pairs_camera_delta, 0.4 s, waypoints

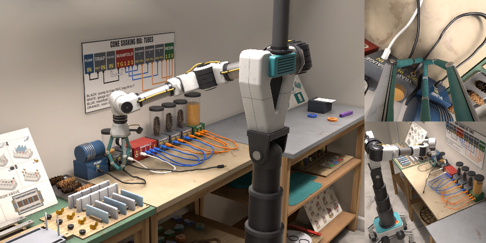R -260 196 2140, -2 96 29, -54 23 -81, 3, tips 0 -14 199, -1 0 198, -7 4 198. Base. Camera 1634, 0 -96 -26

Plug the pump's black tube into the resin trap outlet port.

position x=-7 y=-2 z=+4 rotation rx=+0.1 ry=+0.0 rz=+0.1 grip=+21 thumb thumb_x=+0 thumb_y=+21 thumb_z=-8 index index_x=-23 index_y=-14 index_z=-13 middle middle_x=+25 middle_y=-15 middle_z=-13 | base forward=+0 left=+0 turn_left=+0.0
